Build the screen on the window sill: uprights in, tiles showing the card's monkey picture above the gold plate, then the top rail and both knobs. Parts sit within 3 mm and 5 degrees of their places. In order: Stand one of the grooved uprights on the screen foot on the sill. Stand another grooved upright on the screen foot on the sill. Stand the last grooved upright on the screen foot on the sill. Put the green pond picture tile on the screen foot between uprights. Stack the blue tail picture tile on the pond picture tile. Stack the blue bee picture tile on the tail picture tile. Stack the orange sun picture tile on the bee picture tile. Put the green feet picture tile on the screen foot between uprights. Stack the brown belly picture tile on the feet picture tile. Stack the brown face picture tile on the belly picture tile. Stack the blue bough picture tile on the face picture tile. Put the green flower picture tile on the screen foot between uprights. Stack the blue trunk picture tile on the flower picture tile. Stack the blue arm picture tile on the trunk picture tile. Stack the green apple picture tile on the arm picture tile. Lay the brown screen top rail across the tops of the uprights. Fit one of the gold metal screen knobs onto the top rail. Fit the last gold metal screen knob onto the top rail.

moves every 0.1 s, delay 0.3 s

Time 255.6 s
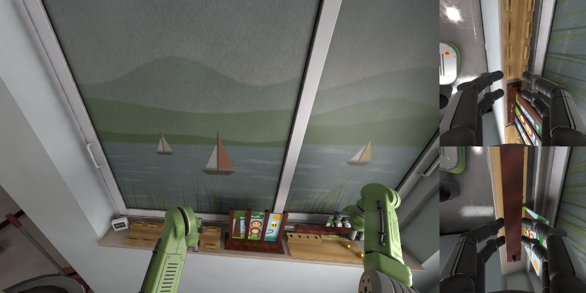C528 R636650351501599516507484598023t519481646i518520645m482520645r482481646e591607280 L475652343503591542507458591032t519524647i518476647m482476646r482524647e456631250

R463477498
R452487501499500501500
R446493503
R443496503
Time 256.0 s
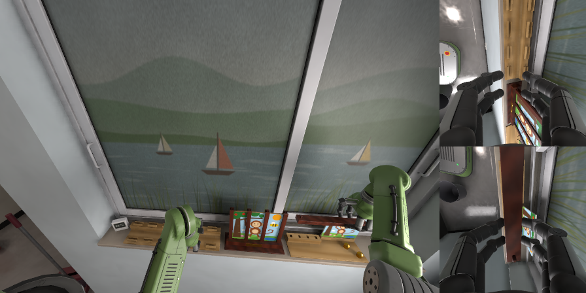C528 R628636349501599515507485599023t519481646i518520645m482520645r482481646e586600279 L475652343503591542507458591032t519524647i518476647m482476646r482524647e456631250

R443497503
R443497503
R444498504
R446499504e477502499
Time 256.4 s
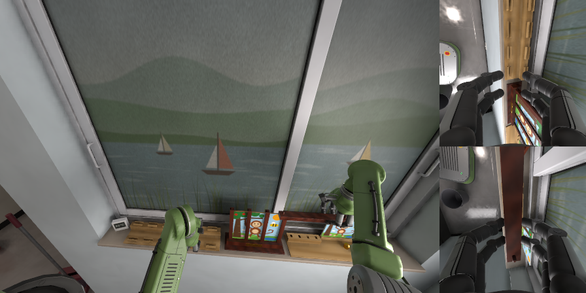C528 R607633350501599514507486599023t519481646i518520645m482520645r482481646e575601276 L475652343503591542507458591032t519524647i518476647m482476646r482524647e456631250

R448500503e478504501
R452501503e480503501
R455502504e481500501
R460502503
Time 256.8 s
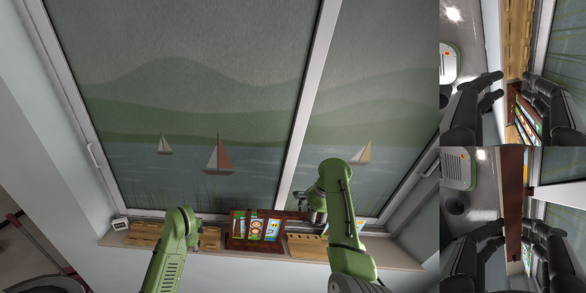C528 R584632352501599514507486599023t519481646i518520645m482520645r482481646e564601275 L475651343503591542507458591032t519524647i518476647m482476646r482524647e456631251

R466501502
R477501500
R486501500
R494500499i500471487m500471487
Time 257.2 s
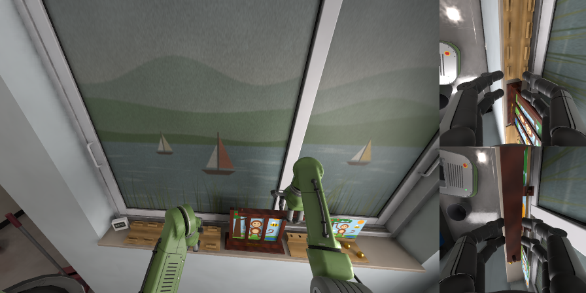C528 R567633354501599514507486599023t519481646i518520645m482520645r482481646e557602275 L475652343503591542507458591032t519524647i518476647m482476646r482524647e457631250

R498499499500500501500
hold
hold
hold
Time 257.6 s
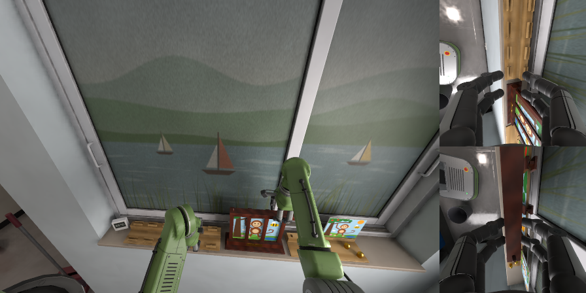C528 R561634354501599514507486599023t519481646i518520645m482520645r482481646e556601275 L475652343503591542507458591032t519524647i518476647m482476646r482524647e457631251

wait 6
R501498499
hold
R501498498
hold
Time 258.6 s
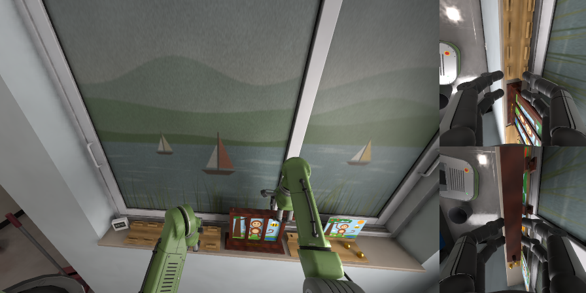C528 R561634354500599514507486599023t519481646i518520645m482520645r482481646e556601275 L475652343503591542507458591032t519524647i518476647m482476646r482524647e457631251

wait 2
R500500500
R500500502
R500500503
R500500504500500501500
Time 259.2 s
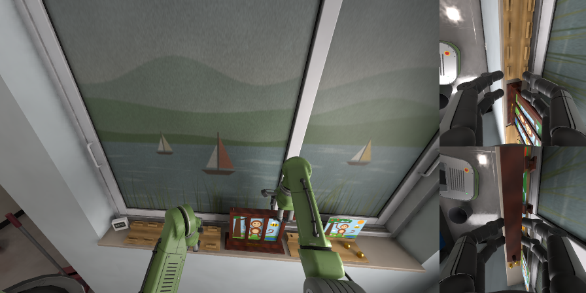C528 R561633354500599514507486599023t519481646i518520645m482520645r482481646e556601275 L475652343503591542507458591032t519524647i518476647m482476646r482524647e456631251

R501500504
R501500504501500501500
R501500504
R501501504
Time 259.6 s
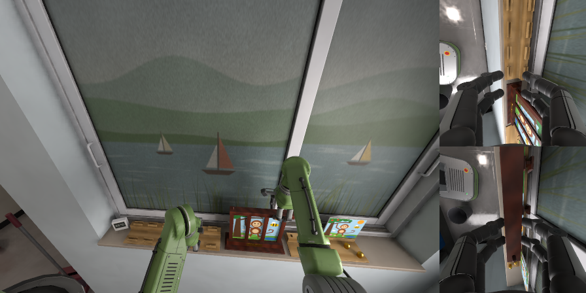C528 R561634356499599513508487599023t519481646i518520645m482520645r482481646e556601277 L475652343503591542507458591032t519524647i518476647m482476646r482524647e457631251

R501500504
R501500504500500501500
R501500504t500522490i500471488
R500501504
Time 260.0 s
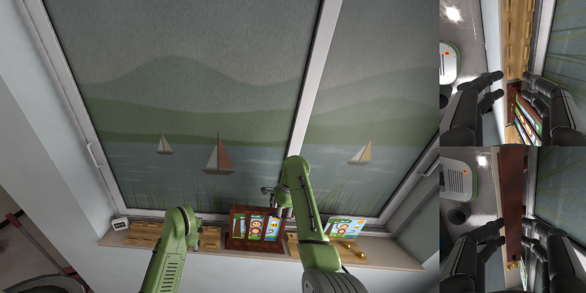C528 R562635359499599514508486599023t519481646i518520645m482520645r482481646e556601278 L475652343503591542507458591032t519524647i518476647m482476646r482524647e456631250

R500500504501500501500
R500501504
R501501504
R501500504
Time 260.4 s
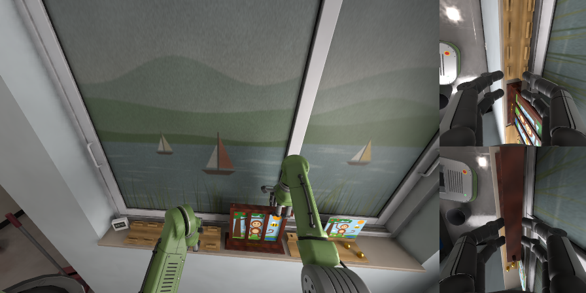C528 R562635361498599514508486599023t519481646i518520646m482520645r482481646e557600280 L475652343503591542507458591032t519524647i518476647m482476646r482524647e456631250

R501501502500500501500
R500502501
R500504500
R499504499
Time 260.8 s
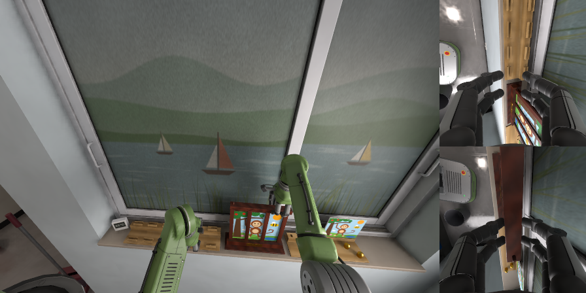C528 R562636363497599514508486599023t519481646i518520646m482520645r482481646e557600282 L475652343503591542507458591032t519524647i518476647m482476646r482524647e457631250

R498503498
R497502499
R497502499500500498500
R498503499500500497500
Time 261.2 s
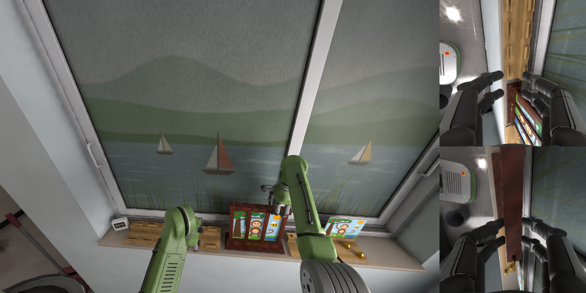C528 R562638364497599514508486599023t519481646i518520646m482520645r482481646e557601282 L475652343503591542507458591032t519524647i518476647m482476646r482524647e456631250

R500503498
R501503498500500499500
hold
hold
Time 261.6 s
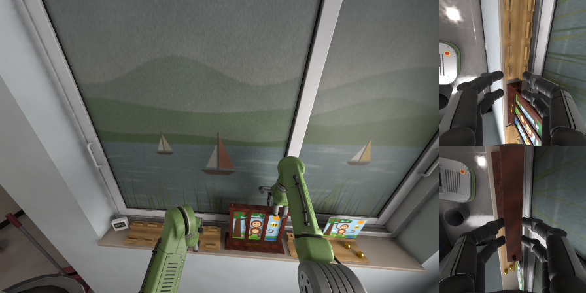C528 R561639364499599514508486599023t519481646i518520646m482520645r482481646e556602282 L475652343503591542507458591032t519524647i518476647m482476646r482524647e457631250

Rt500517493i500478492m500478492r500524490
R500499499t500506498i500492498m500492498r500509497
R500498499t500499500i500501500m500501500r500499500
R500497499t500499500i500501500r500499500
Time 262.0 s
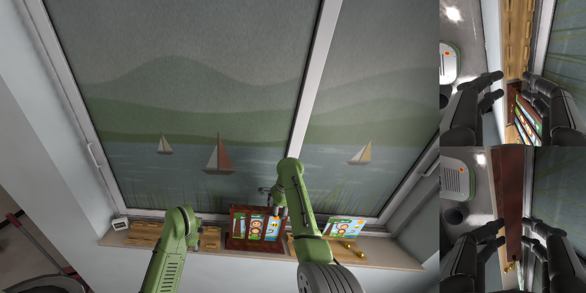C528 R561639364500599514507486599023t519481646i518520646m482520645r482481646e556602282 L475652343503591542507458591032t519524647i518476647m482476646r482524647e457631251

R501492497t500498500i500501500m500501500r500499500
R502487494501500500500
R506484486503500499500
R511485478505500499500
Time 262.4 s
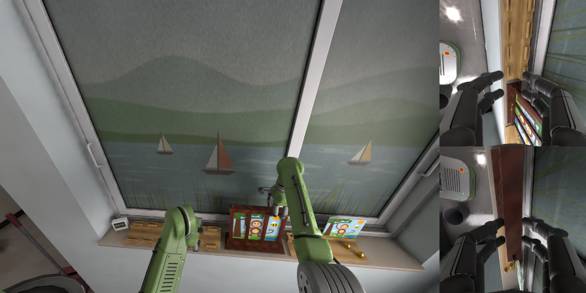C528 R562638363500599514507486599028t519479646i518523646m482522646r482478646e556602282 L475652343503591542507458591032t519524647i518476647m482476646r482524647e456631250

R519489472506502500500r500499500e507515473 Le500499501
R527495469507505501500t500499500i500501500m500501500r500498500
R536502473508508503500
R542507480508510505500t500498500
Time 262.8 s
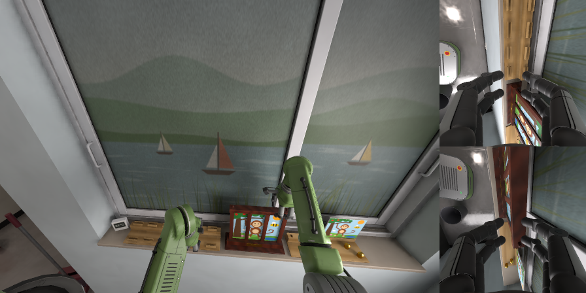C528 R566632356501598520508480598029t519478646i518523646m482522646r482478646e558604274 L475651343503591542507458591032t519524647i518476647m482476646r482524647e457631250

R546511487508513507500
R548513492508514508500
R549514494508515508500
R548513493508515508500
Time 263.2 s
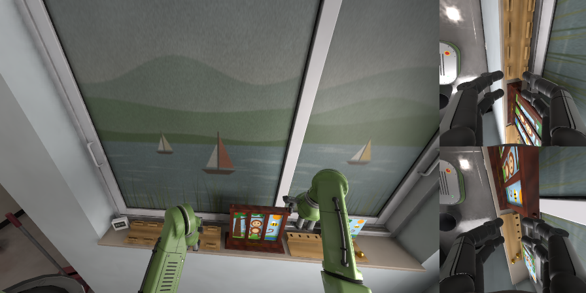C528 R582634349498595532524469592031t519476646i518524646m482523646r482476646e564611264 L475651343503591542507458591032t519524647i518476647m482476646r482524647e456630251

R548512492509515507500
R548512492509515507500
R547513493508515508500
R545514494508515508500
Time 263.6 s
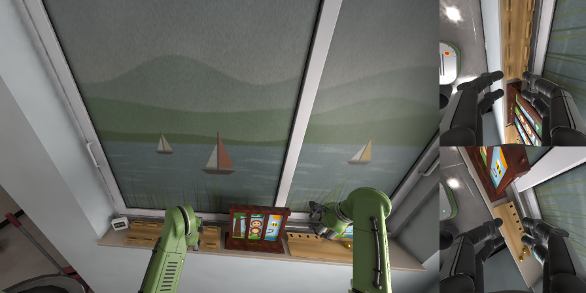C528 R606641346495589545549463579032t519476646i518524646m482523646r482476646e571616258 L475651343503591542507458591032t519524647i518476647m482476646r482524647e456630251

R541515494509515507500
R537518494509515507500
R531520495508515507500
R526521496508515508500
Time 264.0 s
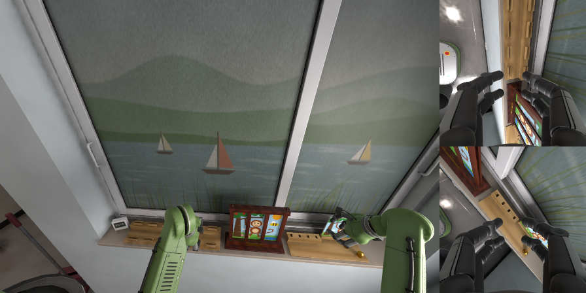C528 R622646344495583555567462564032t519476646i518524646m482523646r482476646e578620255 L475651343503591542507458591032t519524647i518476647m482476646r482524647e456630251

R522522496509515507500
R521523496509515507500
R521524496508515508500
R522524496508515508500
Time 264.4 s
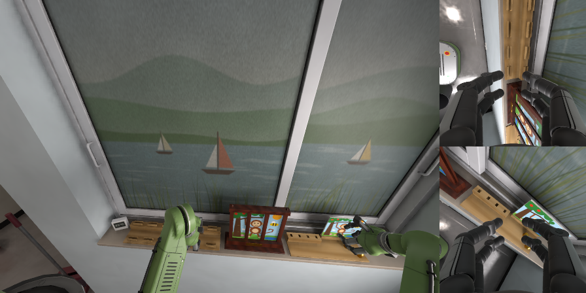C528 R634655343499576565583464543032t519476646i518524646m482523646r482476646e580625251 L475651343503591542507458591032t519524647i518476647m482476646r482524647e456630251

R522524496509515507500
R521523496509515507500
R521523496509515508500
R521523497508515508500
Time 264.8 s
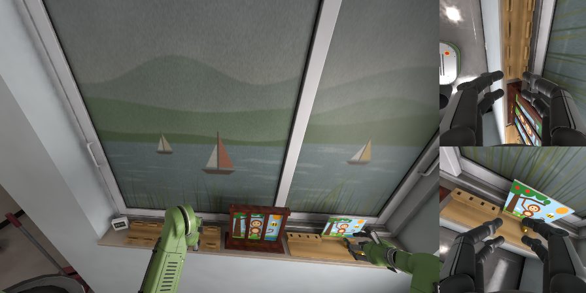C528 R645666342506567574594472517032t519476646i518524646m482523646r482476646e581631248 L475651343503591542507458591032t519524647i518476647m482476646r482524647e456630251

R521524497508515508500
R521523497508515508500
R521524496508515508500
R521522497508515507500
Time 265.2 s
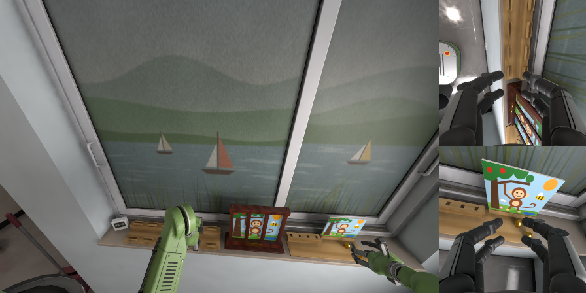C528 R654675342514560579598482497032t519476646i518524646m482523646r482476646e583634247 L475651343503591542507458590032t519524647i518476647m482476646r482524647e456630251

R518520497508513506500
R514516498506511505500
R509511498504508504500
R505505499503505502500
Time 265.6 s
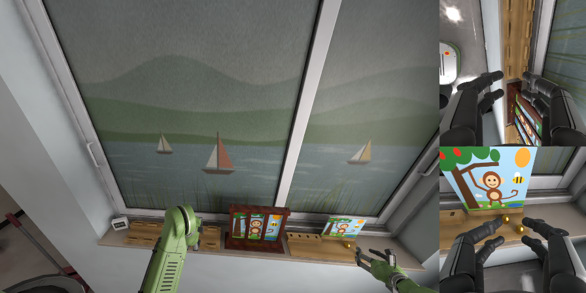C528 R663684341524553582597494475032t519476646i518524646m482523646r482476646e585637247 L475651343503591542507458591032t519524647i518476647m482476646r482524647e456630251

R502502499
R500500499
hold
hold
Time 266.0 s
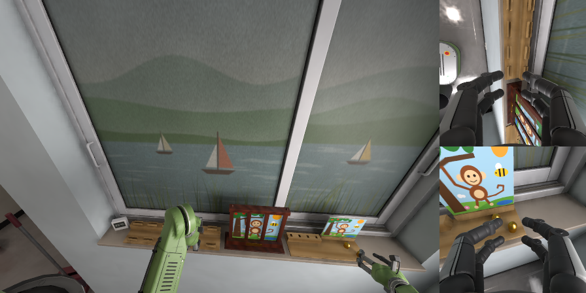C528 R667688340528550582595500467032t519476646i518524646m482523646r482476646e586638247 L475651343503591542507458591032t519524647i518476647m482476646r482524647e456630251

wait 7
R498499500
hold
hold
hold
R500500503
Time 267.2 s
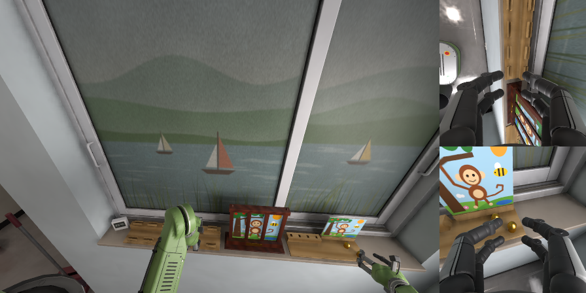C528 R666688340528550582595500467032t519476646i518524646m482523646r482476646e586638248 L475651343503591542507458591032t519524647i518476647m482476646r482524647e456630251

R501502507
R502506513500501500500
R503509516
R504508516
R504508513
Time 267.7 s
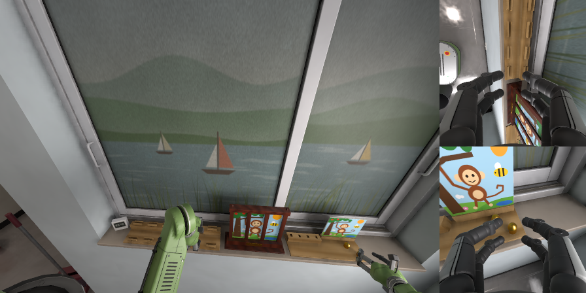C528 R667689343529550582595499467032t519476646i518524646m482523646r482476646e588638250 L475651343503591542507458590032t519524647i518476647m482476646r482524647e456630251

R503506510
R501502506
R500500502
hold
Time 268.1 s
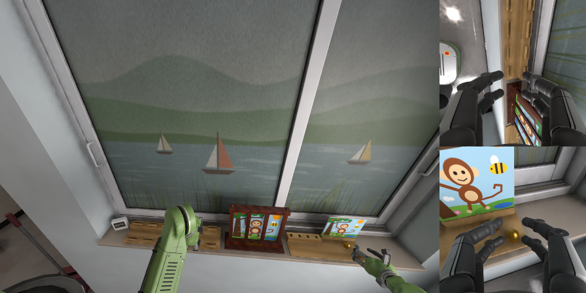C528 R669693350529550582594500467032t519476646i518524646m482523646r482476646e592636255 L475651343503591542507458591032t519524647i518476647m482476646r482524647e456630251

hold
hold
R499499500t500504500i500496500m500496500r500504500
R499500501
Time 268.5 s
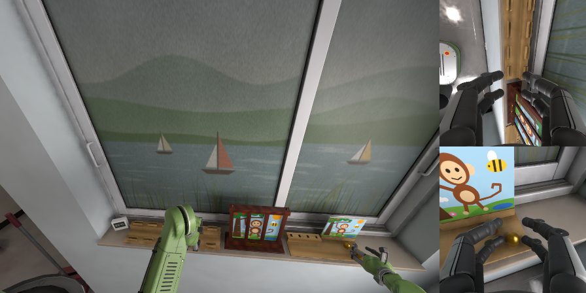C528 R670694350529550582594500467032t519476646i518524646m482523646r482476646e593635256 L475651343503591542507458590032t519524647i518476647m482476646r482524647e456630251

Rt500504500i500496500r500504500
R499499499t500504500i500496500m500496500r500504500
Rt500504500i500496500m500496500r500504500
Rt500504500i500496500r500504500
Rt500504500i500496500m500501500r500505500
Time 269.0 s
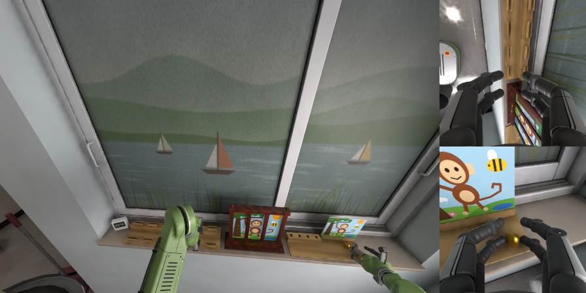C528 R670694351529550582594500467024t519480646i518520646m482520646r482480646e593635256 L475651343503591542507458591032t519524647i518476647m482476646r482524647e456630251

Rt500504500i500496500m500501500r500499500
Rt500504500i500496500
Rt500504500i500496500
Rt500504500i500495500
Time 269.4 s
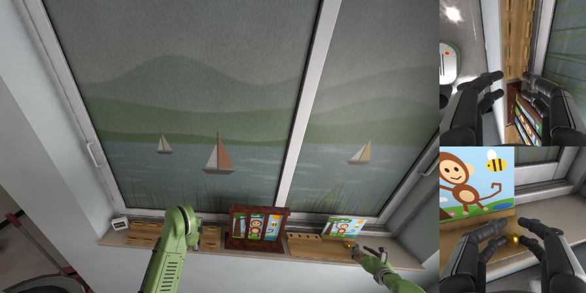C528 R670694351529550582594500467014t519485646i518515646m482519647r482483647e593635256 L475651343503591542507458591032t519524647i518476647m482476646r482524647e456630251

Rt500504500i500495500
Rt500504500i500495500
Rt500504500i500495500
Rt500504501i500496500
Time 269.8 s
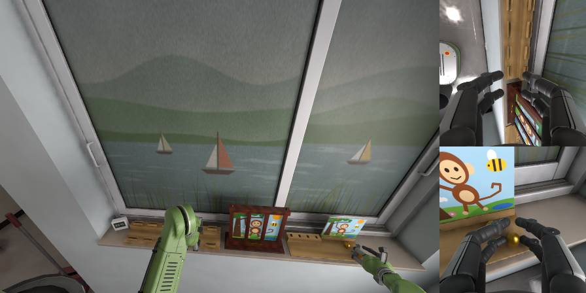C528 R670694351529550582594500467004t519490646i518511646m482520647r482481647e593635256 L475651343503591542507458591032t519524647i518476647m482476646r482524647e456630251

Rt500502499i500495498m500494499r500506499
R499496499t500510495i500485492m500483494r500517494e499505499 Le500499501
R498493499t500502499i500497499m500499500r500505500
R495487500500498500500t500504499i500495498m500497499r500503499
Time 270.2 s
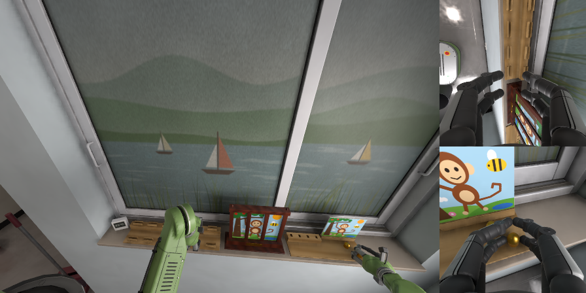C528 R670694351529550582594500467000t519494647i518507647m482519646r482482647e593635256 L475651343503591542507458591032t519524647i518476647m482476646r482524647e456630251

R491480501500496500500r500504498
R482473501500492500500m500495498r500504498
R474468501500489500500
R468464502501485500500t500503498
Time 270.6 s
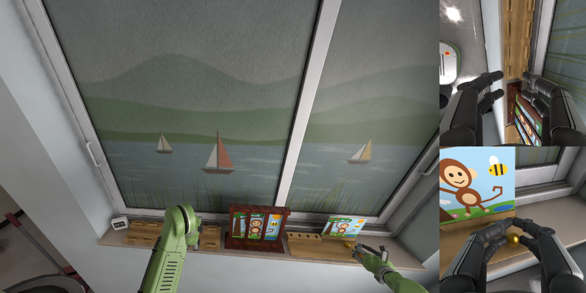C528 R668689351527550582595500469000t519494647i518507647m482518646r482483647e592635255 L475650343503591542507458591032t519524647i518476647m482476646r482524647e456629251

R463461503501483500500m500496499
R460460504500482500500
R460461504500481501500i500495498
R460461504500481501500
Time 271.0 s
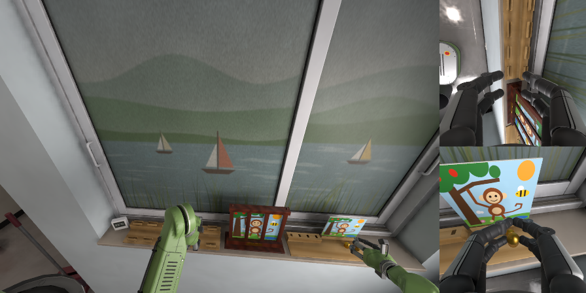C528 R657677352514550586599500485000t519494647i518507647m482518646r482483646e587635252 L475650343503591542507458591032t519524647i518476647m482476646r482524647e456629251

R460461504500481500500
R460461504501481500500
R459460504501481501500t500503499i500496498
R459460504500481501500
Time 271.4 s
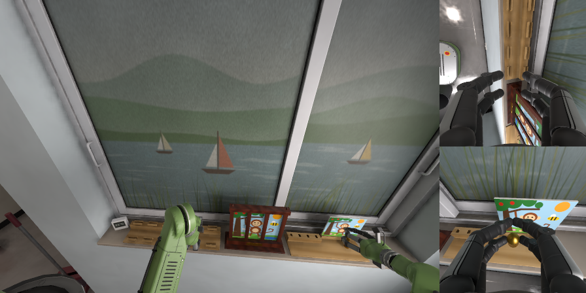C528 R641661353492551586600500510000t519494646i518506647m482518646r482483646e585631252 L475650343503591542507458591032t519524647i518476647m482476646r482524647e456629251

R459461505500481500500
R458463505500481500500
R456466505500482501500
R454470505500484501500t500502498
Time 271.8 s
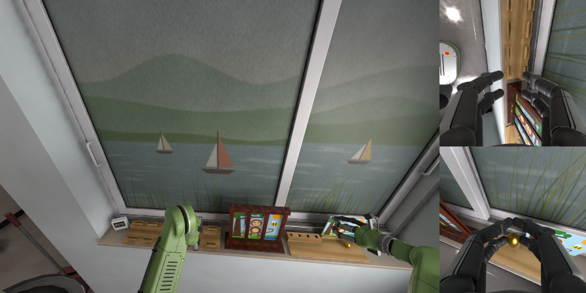C528 R624645355470550581594500535000t519494646i518507647m482518646r482483646e585625254 L475650343503591542507458591032t519524647i518476647m482476646r482524647e456630251

R451475506500486501500
R448478506500487500500
R447482506501488500500
R446485506501490500500
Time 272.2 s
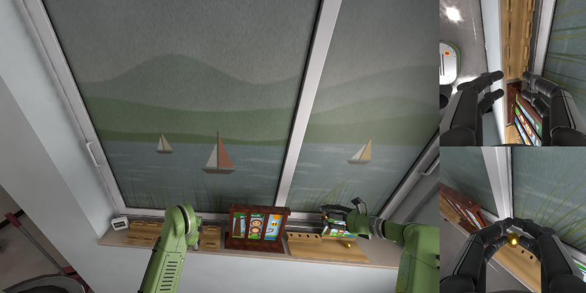C528 R603631357450550571582500557000t519493646i518506646m482518646r482483646e583620258 L475650343503591542507458591032t519524647i518476647m482476646r482524647e456629250

R445488506500491501500
R446491504500493501500
R446494502500495501500
R445498501
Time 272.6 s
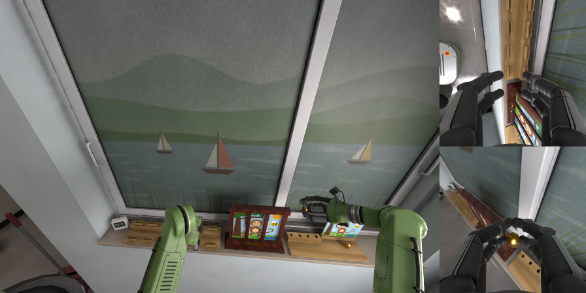C528 R583625360442550564574499567000t519493646i518506646m482518646r482483646e576619260 L475650343503591542507458591032t519524647i518476647m482476646r482524647e456629251

R444501500
R444502500
R444501500
R445501500
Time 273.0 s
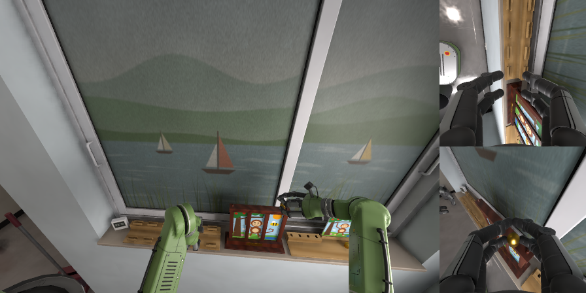C528 R560624361438550560570500572000t519493646i518506646m482518646r482483646e567621258 L475650343503591542507458591032t519524647i518476647m482476646r482524647e456629250

R447501500
R452501500
R460501500
R472501499
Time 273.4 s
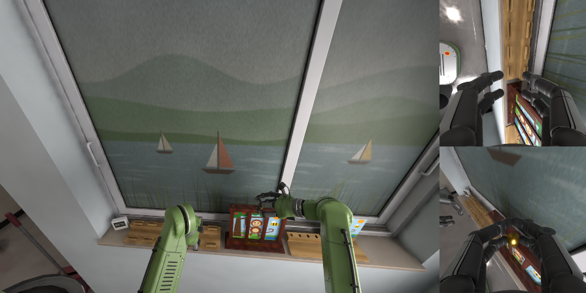C528 R534625361438550560570500572000t519493646i518506646m482518646r482483646e558624254 L475650343503591542507458591032t519524647i518476647m482476646r482524647e457630251

R483500499
R493499499
R498500499
hold
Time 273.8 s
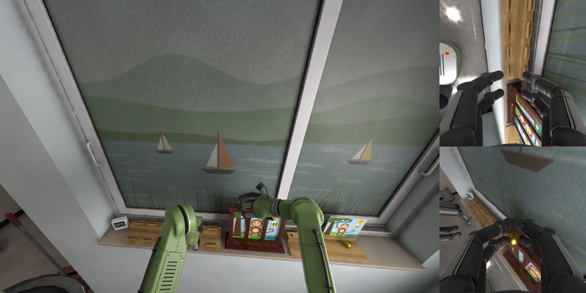C528 R522625362438550560570500572000t519493646i518506646m482518646r482483646e554625254 L475650343503591542507458591032t519524647i518476647m482476646r482524647e457629251

hold
hold
Ri500497498
hold
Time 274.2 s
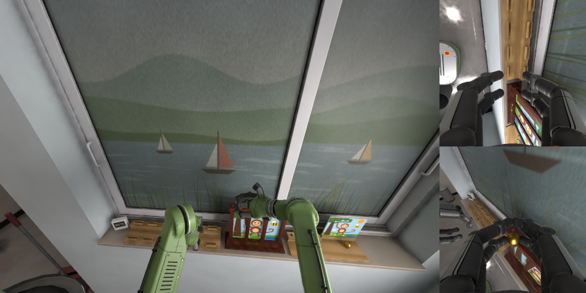C528 R521626362438550560570500572000t519493646i518506646m482518646r482483646e554625254 L475650343503591542507458591032t519524647i518476647m482476646r482524647e457629251

hold
hold
hold
hold
R501499498
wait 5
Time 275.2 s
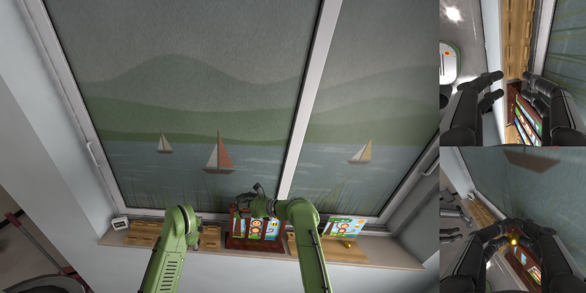C528 R521625362438550560570500572000t519494646i518506646m482518646r482483646e554625253 L475650343503591542507458591032t519524647i518476647m482476646r482524647e457629251

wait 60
R498500501
R495500503
R492500506
R489500509
R487501510
R488501510
R491500507
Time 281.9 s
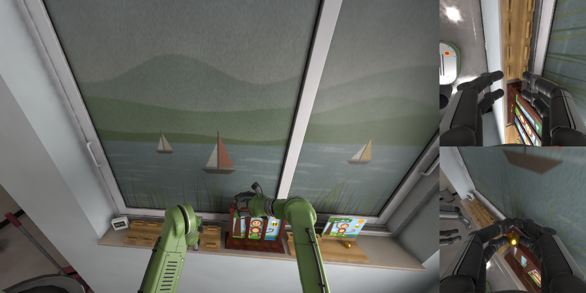C528 R519626364438550560570500572000t519494646i518506646m482518646r482483646e553625256 L475650343503591542507458591032t519524647i518476647m482476646r482524647e456630251

R495501503
R498502500
R500503499
R501503499
